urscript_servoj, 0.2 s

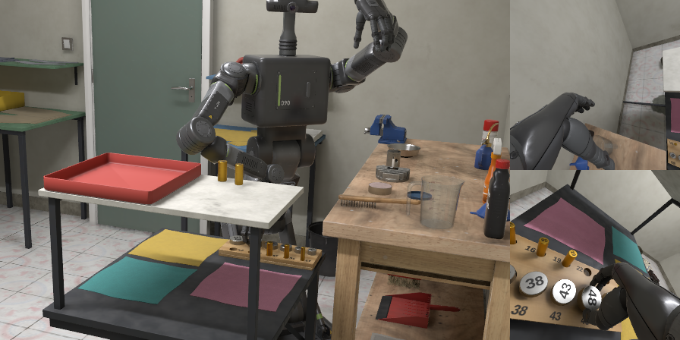R joints 57 42 -116 117 -156 97 -25, 287 -244 43, 0 0 -100, 52 -85 0, 41, tips 15 18 124, 24 74 125, 6 74 126, -10 43 56, -22 42 50. L joints 114 1 -56 62 61 -112 50, 505 -10 680, 0 0 -100, -100 0 0, 96, tips 15 12 123, 21 -106 124, 4 -106 125, -13 -107 122, -28 -104 102. Torso joints 392. Base. Camera 2014 -1050 767, -88 41 -25, 41 91 3
servoj([0.9891, 0.7260, -2.0269, 2.0337, -2.7204, 1.6998, -0.4425]) # right
rq_move(147) # right
set_thumb([0.015, 0.018, 0.124]) # right
set_index([0.024, 0.074, 0.125]) # right
set_middle([0.006, 0.074, 0.126]) # right
set_ring([-0.010, 0.043, 0.056]) # right
set_little([-0.022, 0.042, 0.050]) # right
servoj([1.9897, 0.0240, -0.9750, 1.0754, 1.0587, -1.9535, 0.8805]) # left
rq_move(0) # left
set_thumb([0.015, 0.012, 0.123]) # left
set_index([0.021, -0.106, 0.124]) # left
set_middle([0.004, -0.106, 0.125]) # left
set_ring([-0.013, -0.107, 0.122]) # left
set_little([-0.028, -0.104, 0.102]) # left
set_torso([0.392])
set_base([0.000, 0.000, 0.0000])

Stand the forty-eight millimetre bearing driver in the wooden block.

servoj([0.9887, 0.7254, -2.0269, 2.0316, -2.7211, 1.6987, -0.4427]) # right
rq_move(186) # right
set_thumb([0.016, 0.030, 0.122]) # right
set_index([0.023, 0.068, 0.124]) # right
set_middle([0.006, 0.068, 0.125]) # right
set_ring([-0.010, 0.043, 0.055]) # right
set_little([-0.022, 0.042, 0.051]) # right
set_base([0.000, 0.000, -0.0002])
